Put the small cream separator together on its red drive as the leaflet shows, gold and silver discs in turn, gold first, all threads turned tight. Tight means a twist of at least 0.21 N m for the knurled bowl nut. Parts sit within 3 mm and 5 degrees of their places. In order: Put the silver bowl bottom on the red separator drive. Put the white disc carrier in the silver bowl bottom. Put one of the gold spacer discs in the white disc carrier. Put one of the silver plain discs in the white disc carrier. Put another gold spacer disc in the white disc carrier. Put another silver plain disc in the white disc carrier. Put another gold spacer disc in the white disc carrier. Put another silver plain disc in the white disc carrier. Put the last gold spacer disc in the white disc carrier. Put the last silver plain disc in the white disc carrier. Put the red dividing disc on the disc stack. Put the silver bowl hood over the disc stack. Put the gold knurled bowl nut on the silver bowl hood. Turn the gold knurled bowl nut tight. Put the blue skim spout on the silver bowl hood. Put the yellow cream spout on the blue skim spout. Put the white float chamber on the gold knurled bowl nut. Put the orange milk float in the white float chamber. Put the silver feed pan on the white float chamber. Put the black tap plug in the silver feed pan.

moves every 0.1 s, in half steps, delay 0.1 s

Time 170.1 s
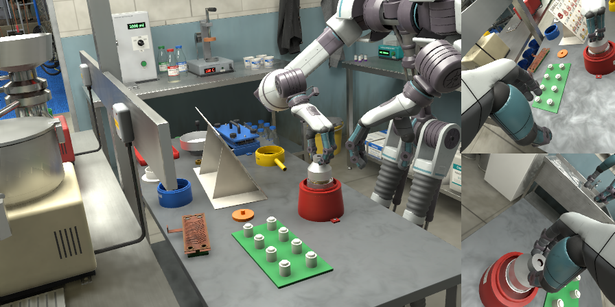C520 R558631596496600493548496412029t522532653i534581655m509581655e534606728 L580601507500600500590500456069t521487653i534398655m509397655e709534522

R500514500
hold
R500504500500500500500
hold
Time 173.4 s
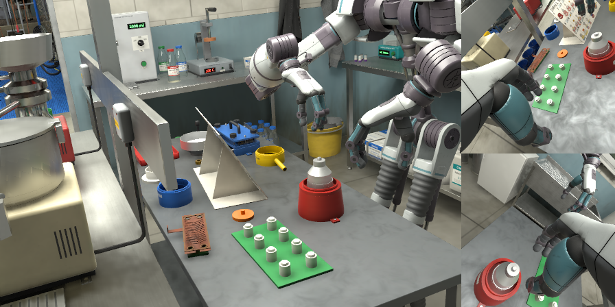C520 R551602600498600494542495409055t521520653i534595655m509596655e526593727 L580601507500600500590500456069t521487653i534398655m509397655e709534522

R421512553503520495500
R413510560502522496500
R406512568503524495500
R401514578503526495500
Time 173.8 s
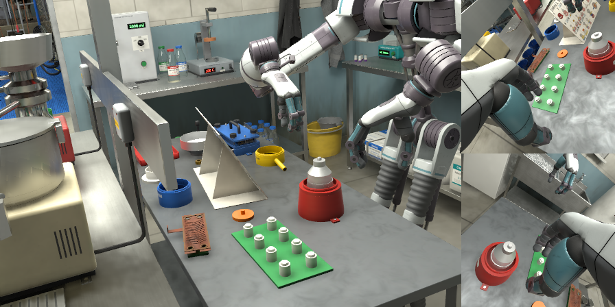C520 R535605610501600495529495404055t521520653i534595655m509596655e526593741 L580601507500600500590500456069t521487653i534398655m509397655e709534522

R395510589503528495500
R394508599505528496500
R394506606505530496500
R397504615504530497500
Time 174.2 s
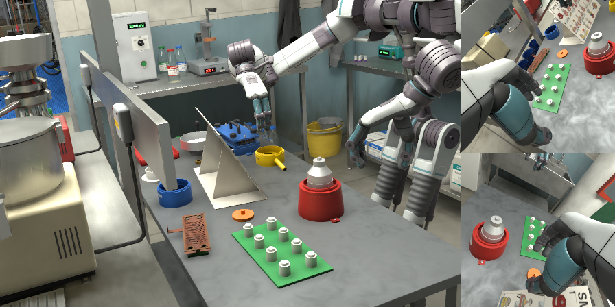C520 R514607629505600497509496400055t521520653i534595655m509596655e528591759 L580601507500600500590500456069t521487653i534398655m509397655e709534522

R398500620503530499500
R403494625503530499500e523464599
R407488629503532499500
R414486633503530499500
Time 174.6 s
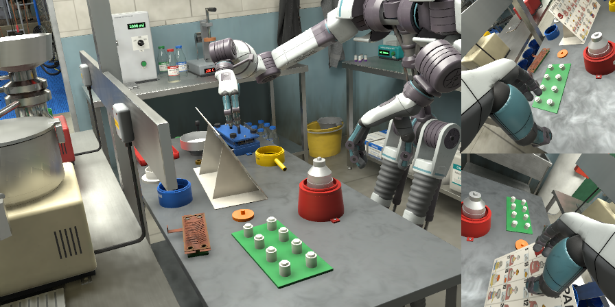C520 R492607654506600497487498401055t521520653i534595655m509596655e532586780 L580601507500600500590500456069t521487653i534398655m509397655e709534522

R422484631504528500500
R429476627504528502500
R438472623503526504500
R445470618503524504500
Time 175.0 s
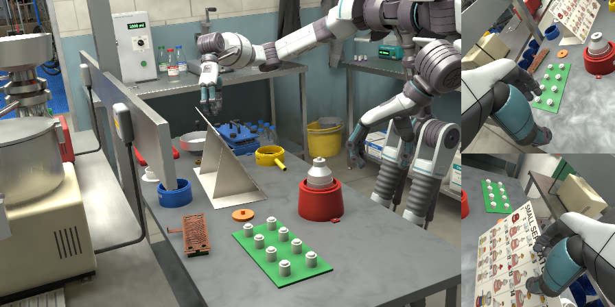C520 R475603681506600498466500406055t521520653i534595655m509596655e539578798 L580601507500600500590500456069t521487653i534398655m509397655e709534522

R452468608503522504500
R459468601504520502500
R465468590504518502500
R470470580503516504500
